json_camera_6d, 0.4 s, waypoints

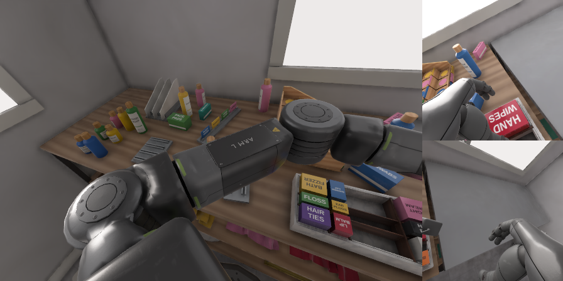R 588 158 62, 9 71 70, 94 -29 16, 56, tips 15 11 124, 24 82 125, 6 82 125, -10 40 66, -21 39 59. L 545 150 332, 33 74 59, -38 68 -63, 81, tips 15 2 125, 24 -94 126, 6 -94 126, -10 -42 60, -21 -39 55. Base. Head 52 40. Camera 498, -10 -71 -70
{"right": {"position": [0.588, 0.158, 0.062], "rotation": [-0.320, -0.646, 0.693, 0.943, -0.290, 0.165], "gripper": 0.056, "thumb": [0.015, 0.011, 0.124], "index": [0.024, 0.082, 0.125], "middle": [0.006, 0.082, 0.125], "ring": [-0.010, 0.040, 0.066], "little": [-0.021, 0.039, 0.059]}, "left": {"position": [0.545, 0.150, 0.332], "rotation": [0.866, 0.015, -0.499, -0.376, 0.677, -0.632], "gripper": 0.081, "thumb": [0.015, 0.002, 0.125], "index": [0.024, -0.094, 0.126], "middle": [0.006, -0.094, 0.126], "ring": [-0.010, -0.042, 0.060], "little": [-0.021, -0.039, 0.055]}, "base": [0.000, 0.000, 0.000], "head": [0.905, 0.699]}

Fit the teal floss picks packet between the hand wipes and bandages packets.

{"right": {"position": [0.587, 0.157, 0.063], "rotation": [-0.320, -0.645, 0.694, 0.943, -0.291, 0.164], "gripper": 0.056, "thumb": [0.015, 0.011, 0.124], "index": [0.024, 0.082, 0.125], "middle": [0.006, 0.082, 0.125], "ring": [-0.010, 0.040, 0.066], "little": [-0.022, 0.039, 0.059]}, "left": {"position": [0.440, 0.055, 0.378], "rotation": [0.875, 0.066, -0.480, -0.395, 0.671, -0.628], "gripper": 0.095, "thumb": [0.015, 0.010, 0.124], "index": [0.024, -0.103, 0.125], "middle": [0.006, -0.103, 0.125], "ring": [-0.010, -0.040, 0.065], "little": [-0.021, -0.039, 0.058]}, "base": [0.000, 0.000, 0.000], "head": [0.903, 0.699]}
